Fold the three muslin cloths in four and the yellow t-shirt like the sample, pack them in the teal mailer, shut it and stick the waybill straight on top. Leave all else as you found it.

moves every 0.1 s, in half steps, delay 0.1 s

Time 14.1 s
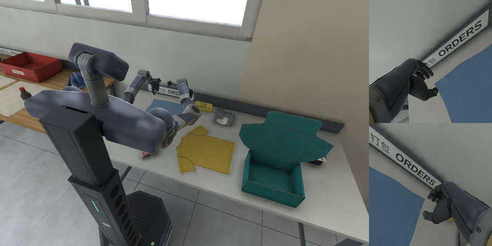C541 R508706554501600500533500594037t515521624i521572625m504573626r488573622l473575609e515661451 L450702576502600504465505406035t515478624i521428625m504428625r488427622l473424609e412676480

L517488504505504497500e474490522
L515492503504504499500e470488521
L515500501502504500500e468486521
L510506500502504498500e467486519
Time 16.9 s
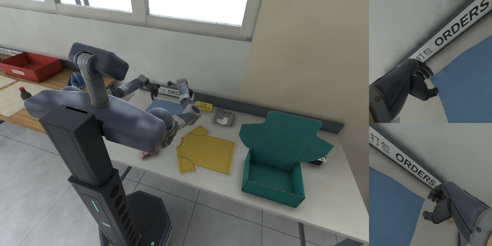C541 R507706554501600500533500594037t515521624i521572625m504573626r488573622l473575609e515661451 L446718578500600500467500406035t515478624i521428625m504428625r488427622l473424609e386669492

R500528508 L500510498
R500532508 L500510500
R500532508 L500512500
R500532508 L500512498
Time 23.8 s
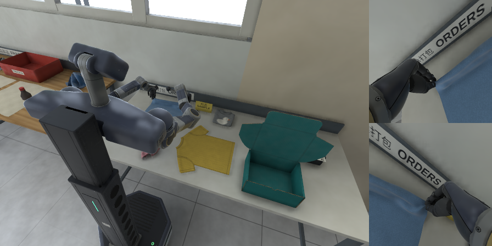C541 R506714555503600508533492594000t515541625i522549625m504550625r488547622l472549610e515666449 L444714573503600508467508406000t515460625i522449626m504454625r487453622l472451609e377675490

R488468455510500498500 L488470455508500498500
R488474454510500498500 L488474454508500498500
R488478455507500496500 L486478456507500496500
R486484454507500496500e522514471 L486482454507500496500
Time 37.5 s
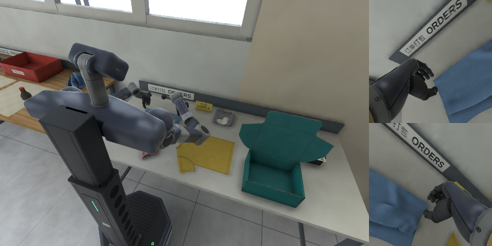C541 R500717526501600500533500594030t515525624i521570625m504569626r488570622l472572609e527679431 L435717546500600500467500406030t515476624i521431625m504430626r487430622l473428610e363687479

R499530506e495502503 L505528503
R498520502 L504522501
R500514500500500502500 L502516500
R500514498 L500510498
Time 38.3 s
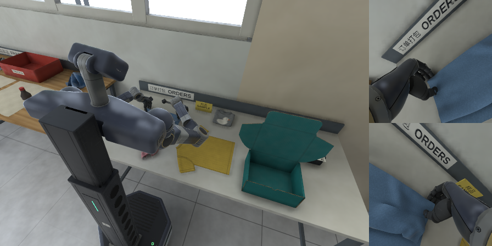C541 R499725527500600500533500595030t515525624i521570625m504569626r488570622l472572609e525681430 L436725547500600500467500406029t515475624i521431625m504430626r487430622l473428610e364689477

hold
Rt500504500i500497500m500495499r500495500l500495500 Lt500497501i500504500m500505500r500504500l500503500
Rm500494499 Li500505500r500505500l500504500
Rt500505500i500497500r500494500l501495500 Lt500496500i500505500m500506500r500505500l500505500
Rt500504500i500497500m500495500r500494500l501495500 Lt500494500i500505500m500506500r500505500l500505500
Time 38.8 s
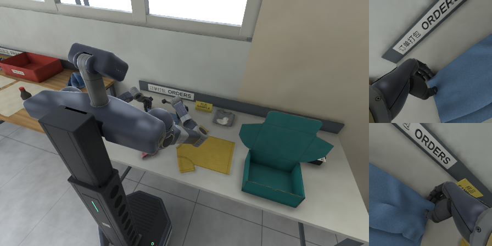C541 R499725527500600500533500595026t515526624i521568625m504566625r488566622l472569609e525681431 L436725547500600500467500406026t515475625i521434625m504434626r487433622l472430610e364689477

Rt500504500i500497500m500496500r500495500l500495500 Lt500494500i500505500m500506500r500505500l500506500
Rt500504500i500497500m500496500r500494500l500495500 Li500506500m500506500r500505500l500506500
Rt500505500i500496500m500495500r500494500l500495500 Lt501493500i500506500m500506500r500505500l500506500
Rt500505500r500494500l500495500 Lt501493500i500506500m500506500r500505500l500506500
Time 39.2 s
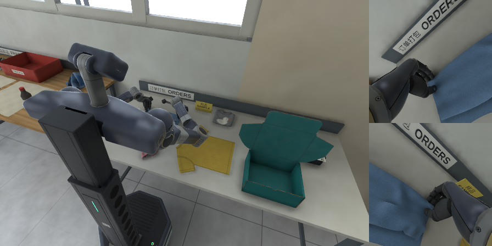C541 R499725527500600500533500595017t515530624i521564625m504560625r488559622l472562609e524681431 L437725547500600500467500406014t514470625i521440626m504441626r487440622l472438610e365689477

Rt500505500i500496500m500495500r500494500l500495500 Lt501492499i500506499m500506499r500505500l500506500
Rt500505500i500496500m500495500r500494500l500495500 Lt501496499i500507499m500507499r500505500l500506499
Rt500506500i500496500m500495500r500494500l500495500 L498506498i500507499m501507499r500505500l500506499
Rt500506500i500496500m500495500r500494499l500495500 Lm501507499r500505500l500506500
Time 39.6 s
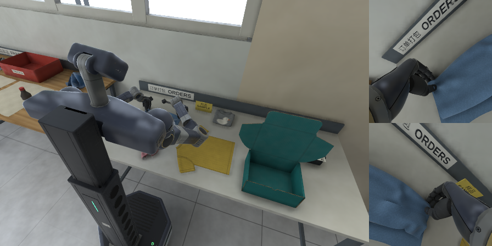C541 R499725527500600500533500595008t515534625i521560625m504554625r488552622l472556609e524681431 L437725547500600500467500406007t514468626i521446626m503447626r487446622l472445609e364689477

Rt500506500i500496500m500495500l500495500 Li500506499m500506499r500506500l501505500
Rt500507499i500495500m500494499l500495500 Lt500495499i500502499m500501499
Rt500507499i500495500 Lt501483495i499508497m500504498
Rt500503499i500494500m500496499 Lt503471489i498514494m501507496l500501500
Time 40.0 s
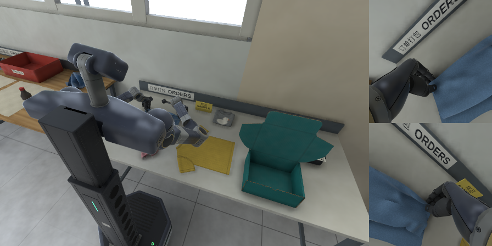C541 R499725527500600500533500595000t515538625i521556626m504550626r488547621l472551609e525681431 L436725547500600500467500406003t515468625i521448626m504451626r487452622l473450609e364689477

Ri500494499 Lt504464484i498516492m501510495
Ri500493498
Rt501510497
Rt502522492i499490496m501494497
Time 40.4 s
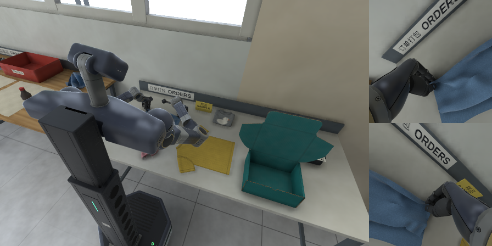C541 R499725527500600501533500595000t515538625i521552626m503549626r488547621l472549609e525681431 L436725547500600500467500406000t515465625i521450626m503450626r487453622l472451609e364689477

Rt503533485i498484493m501491495
Rt504535483i498483492m502490494
hold
Ri498482492
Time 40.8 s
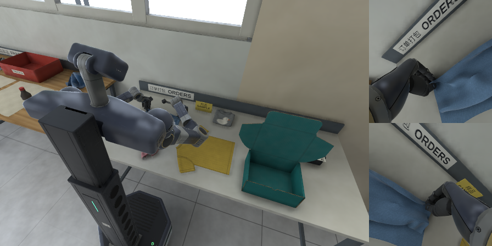C541 R499725527500600501533499595000t515541625i520552626m506548626r488547621l472549609e525681431 L436725547500600500467500406000t516465624i522450626m503450626r487453622l472451609e364689477

hold
hold
hold
hold
Ri495483492
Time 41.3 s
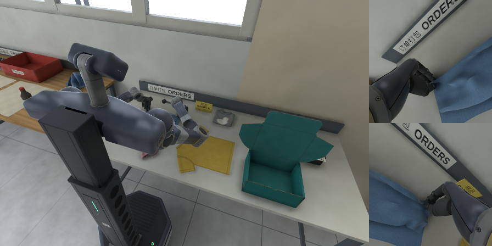C541 R499725527500600501533499595000t518541625i523552626m508550626r488547621l472549609e525681430 L436725547500600500467500406000t516465624i522450625m503450626r487453622l472451609e364689477

hold
hold
hold
Ri498482491
hold
hold
Rt502532484
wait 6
R501496494 L499496496
R500486490 L498486492
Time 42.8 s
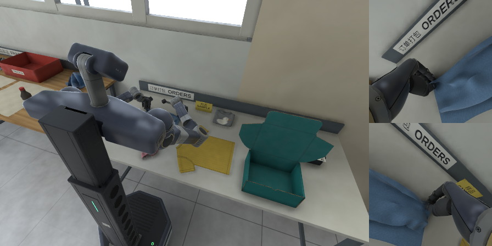C541 R499725527500600501533499595000t517541625i521553626m508550626r488547621l472549609e525681430 L436725547500600500467500406000t516465624i522450625m503450626r487453622l472451609e364689477

R497472488 L497470488
R494458483 L494458483t503467485e492488508
R491448477 L493452477e490486508
R491446475 L491450475i497518492m502511494e491488506
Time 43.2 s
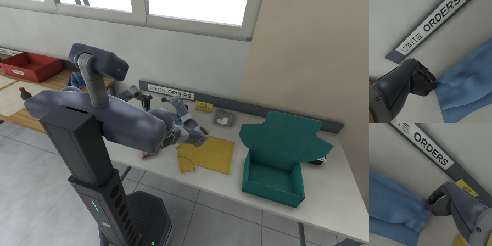C541 R498719524500600500533500594000t517541625i520553626m508550626r488547621l472549609e527680430 L436718544500600500467500406000t516464624i522449626m503450626r487453622l472451609e362688478

R492448471 L490448474e491490506
R491450467 L489450470
R488452466 L489452468
R488454462 L488452466
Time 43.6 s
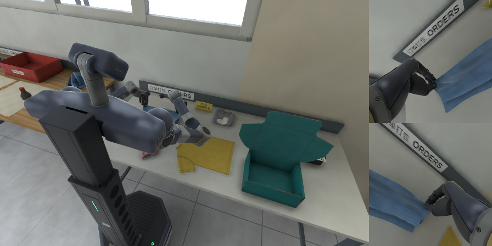C541 R496707518500600501533500594000t517541625i520553626m508550626r488547621l472549609e529678429 L433707538500600500467500406000t517464625i522449626m508450626r487453622l472451609e360686478

R485454460e512486499 L488454462
R485454458e512484499 L487456460
R487456458e510486500 L488456462
R486458456 L486456462
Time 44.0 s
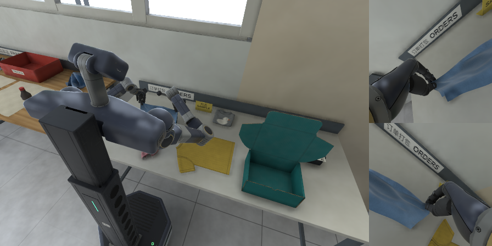C541 R493697510500600501533499594000t517541625i520553626m508550626r488547621l472549609e532675428 L431697530500600500467500406000t517464625i522449626m508450626r487453622l472451609e358685479

R484458456 L485458460
R485458458 L487458460
R484458456 L487460458e494484510
R484462456 L487460458
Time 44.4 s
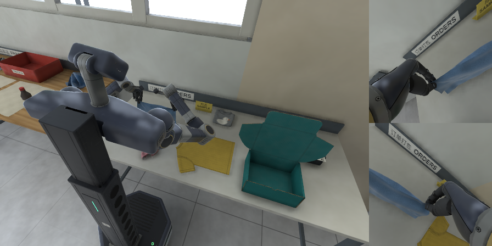C541 R490689502500600501533499594000t517541625i520553626m508550626r488547621l472549609e533674428 L428689523500600500467500406000t517464625i522449626m508450626r487453622l472451609e357684480

R487466460 L486464462
R488470464 L489470468
R490476474e508480507 L492478475e496484509
R492484481e511476504 L494486481e492482508
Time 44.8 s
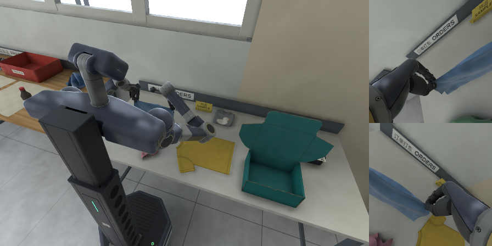C541 R487681492500600501533499594000t517541625i520553626m508550626r488547621l472549609e534670429 L425681514500600500467500406000t517464625i522449626m508450626r487453622l472451609e356680482

R497492488e507484503 L495492489e493488506
hold
hold
hold
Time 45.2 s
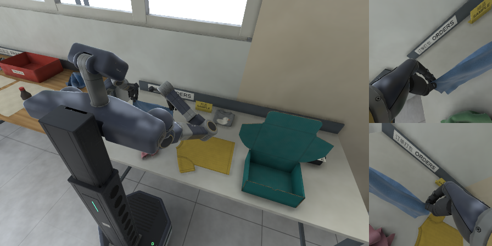C541 R487680491500600500533500594000t517541625i520553626m508550626r488547621l472549609e535668429 L424680513500600500467500406000t517464625i522449626m508450626r487453622l472451609e355678483

hold
hold
hold
hold
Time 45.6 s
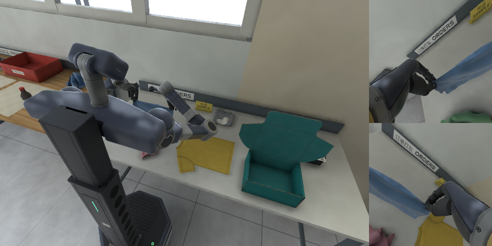C541 R487680491500600500533500594000t517541625i520553626m508550626r488547621l472549609e535668429 L424680513500600500467500406000t517464625i522449626m508450626r487453622l472451609e355678483

hold
hold
hold
hold
hold
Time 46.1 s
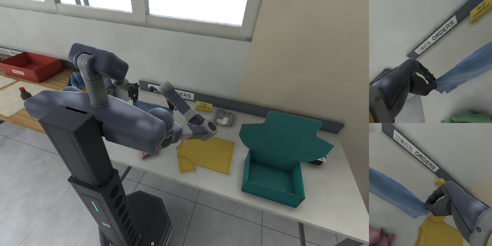C541 R487680491500600500533500594000t517541625i520553626m508550626r488547621l472549609e535668429 L424680513500600500467500406000t517464625i522449626m508450626r487453622l472451609e355678483

hold
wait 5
R500506498 L500506498
R500514500 L500514500
R500524502 L500522502
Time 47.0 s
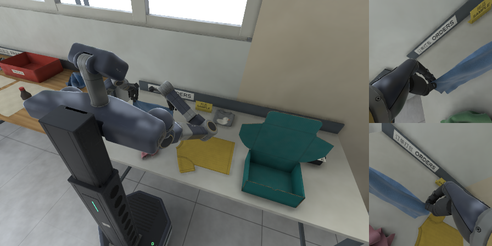C541 R487680491500600500533500594000t517541625i520553626m508550626r488547621l472549609e535669429 L424680513500600500467500406000t517464625i522449626m508450626r487453622l472451609e355679482

R501530504 L501530504
R501536506 L503536505
R504538507 L504538507
R505538511502500500500 L505540511502500500500
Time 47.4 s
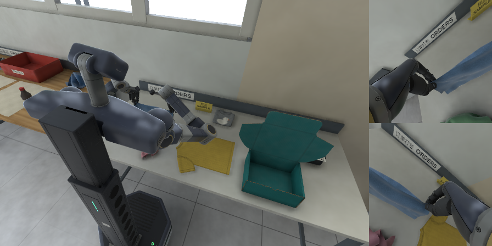C541 R487688492500600500533500595000t517541625i520553626m508550626r488547621l472549609e534674425 L425688514500600500467500406000t517464625i522449626m508450626r487453622l472451609e354684478

R505538515503500497500 L505538515504500499500
R506536519505500497500e499512488 L506534519506500499500
R507532523506500499500e501508487 L507532523505500497500
R510530526 L510532526503500497500
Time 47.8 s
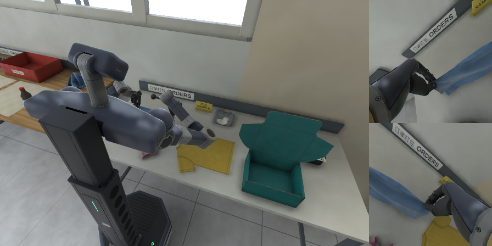C541 R488696497501600503533497594000t517541625i520553626m508549626r488547621l472549609e534677422 L426696519501600503467503406000t517464625i522449626m508450626r487453622l472451609e353688473

R510530528504500499500 L510530528506500499500
R510530528506500499500 L510530528506500499500e499506496
R513530530506500499500 L510530528505500497500e499504496
R510530528506500499500 L508528529505500497500
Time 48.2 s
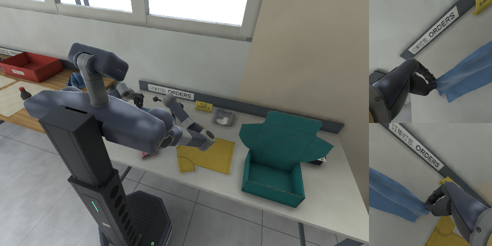C541 R491703503502600505533494594000t517541625i520553626m508549626r488547621l472549609e533680421 L429703525502600506467506406000t517464625i522449626m508450626r487453622l472451609e353690472

R510528528506500499500 L508528529
R510528528505500497500 L510528528504500499500
R508528529505500497500 L512528528506500499500
R508526529506500499500 L510528528506500499500
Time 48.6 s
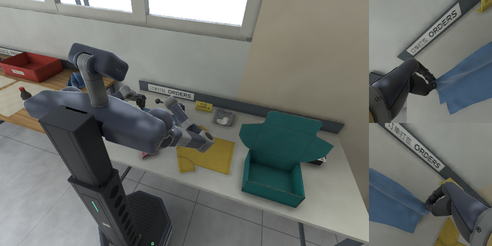C541 R494710510504600509533490594000t517541625i520553626m508549626r488547621l472549609e531682421 L431710532503600509467509406000t517464625i522449626m508450626r487453622l472451609e355691471

R511526530506500499500e495502505 L511526530505500497500
R511526530506500499500e495498507 L511526530505500497500
R511524530506500499500 L511526530506500499500
R511524530 L511526530506500499500
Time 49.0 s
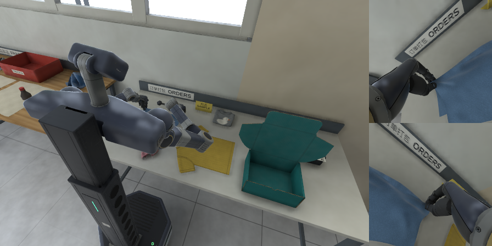C541 R496715517504599512533487594000t517541625i520553626m508549626r488547621l472549609e530682422 L433715539504599512467512406000t517464625i522449626m508450626r487453622l472451609e356692471

R511524532504500499500 L511524530
R510520528506500499500 L510520528503498497500
R509516525 L509516525505500497500
R506512517504500499500 L506512517
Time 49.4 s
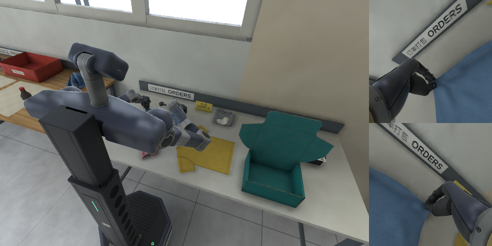C541 R499721525505599515533484593000t517541625i520553626m508549626r488547621l472549609e528683425 L436721547505599515467516407000t517464625i522449626m508450626r487453622l472451609e360692472

R505508511 L503508512
L501502506
hold
hold
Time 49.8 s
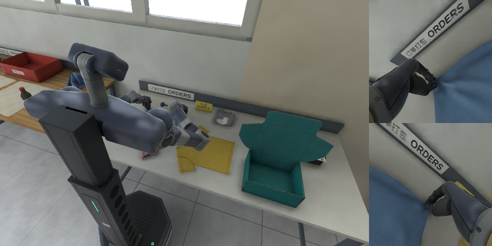C541 R499723527505599516532483593000t517541625i520553626m508549626r488547621l472549609e527683425 L437723549506599516467517407000t517464625i522449626m508450626r487453622l472451609e360692473

L500500498
Le497496505
hold
R500498500
hold
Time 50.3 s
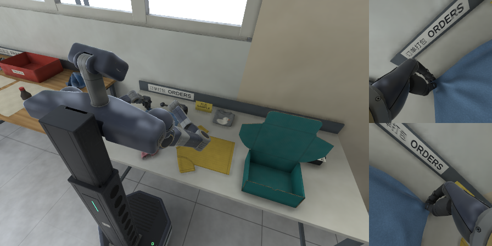C541 R499723527505598516532483593000t517541625i520553626m508549626r488547621l472549609e527683425 L437723549506599516467517407000t517464625i522449626m508450626r487453622l472451609e360691474

hold
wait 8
Rt502531485i499482493m497490495r500501501l500501500 Lt502469486i498517493m497510495l500499500
Rt500517492i500494497m496500497r499509501l499506501 Lt500482493i499507497m496501498r499492501l499494501
Rt499494498i500509500m498514500r499516502l498516501 Lt499503499i501490500m497487500r499484501l498480501
